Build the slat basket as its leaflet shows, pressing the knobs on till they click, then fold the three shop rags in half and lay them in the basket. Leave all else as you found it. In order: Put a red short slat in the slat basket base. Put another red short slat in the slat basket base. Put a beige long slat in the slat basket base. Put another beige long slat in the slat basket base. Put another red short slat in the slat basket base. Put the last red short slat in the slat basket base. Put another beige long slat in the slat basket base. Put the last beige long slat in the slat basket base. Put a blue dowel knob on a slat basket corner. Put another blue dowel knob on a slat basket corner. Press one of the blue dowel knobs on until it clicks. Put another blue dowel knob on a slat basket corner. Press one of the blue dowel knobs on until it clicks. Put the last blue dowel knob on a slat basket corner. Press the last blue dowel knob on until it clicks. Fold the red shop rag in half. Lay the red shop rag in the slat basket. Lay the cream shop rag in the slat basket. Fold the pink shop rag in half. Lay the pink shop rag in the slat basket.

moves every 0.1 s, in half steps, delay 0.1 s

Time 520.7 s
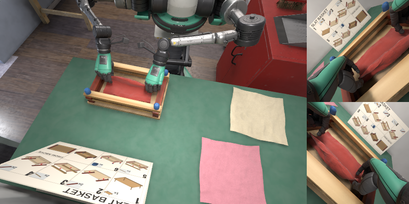C562 R454663372501600500495501400011t515528624i515565625m506544574r490540566l479539559e415619472 L504665358501600499539500592012t515472624i516434625m507456575r490460566l478461559e599602384

L500498500
R500496500 L500496500
R500492500 L500490500
R501484498 L500480500
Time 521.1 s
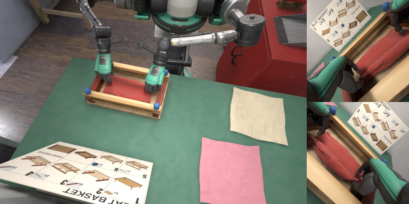C562 R454663371501600501495501400012t515528624i515566625m506544574r490540566l479539559e415619471 L504664358501600499539500592013t515472624i516433625m507456575r490460566l478461559e599602384

R501476498 L498470499
R501468498 L498466499
R501464498 L498464499
R501464496 L498464499e500478506
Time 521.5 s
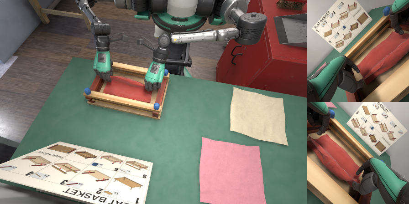C562 R454658371501600500495501400012t515528624i515566625m506544574r490540566l479539559e415618471 L504659358501600499539500592013t515472624i516433625m507456575r490460566l478461559e599600385

R501466496 L498464499
R501472498 L498472499
R500482500 L498482499
L500490500
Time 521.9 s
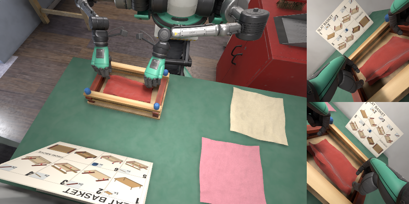C562 R454652371501600500495500400012t515528624i515566625m506544574r490540566l479539559e415617469 L503652358501600499539500592013t515472624i516433625m507456575r490460566l478461559e599597386

hold
R500498500
hold
hold
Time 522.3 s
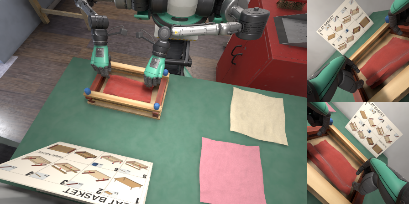C562 R454651370501600501495501400012t515528624i515566625m506544574r490540566l479539559e415617469 L503651358501600499539500592013t515472624i516433625m507456575r490460566l478461559e599596386

hold
L500500500
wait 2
R502494501 L500494500
R502488501 L502486501
R504476499 L504474499
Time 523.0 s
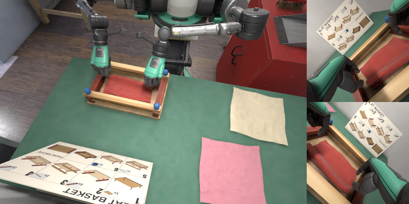C562 R454650370501600501495501400012t515528624i515566625m506544574r490540566l479539559e415617469 L503651358501600499539500592013t515472624i516433625m507456575r490460566l478461559e599596386

R507468498t500498500i500502500 L509466499t500503500i499498500
R515460498 L517458499
R523456499t500497500i500503500 L530454499t500503500i500497500
R540458498t501497500i500503500 L546458500t500503500i500497500
